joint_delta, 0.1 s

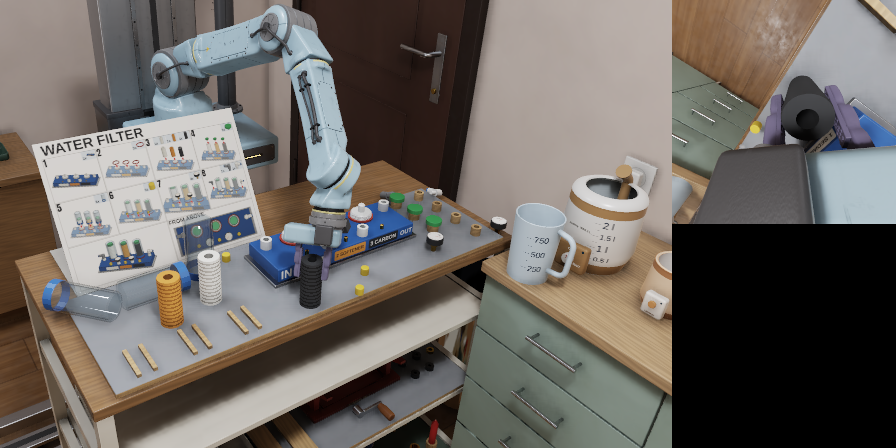R joints -16 61 -25 76 -3 34 37, 742 -31 887, 30 -29 -91, -71 -71 0, 40. Torso joints 567. Base. Camera 1547 -616 1584, -69 52 -51, 58 81 5

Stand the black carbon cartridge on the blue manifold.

R500498500501499502499491
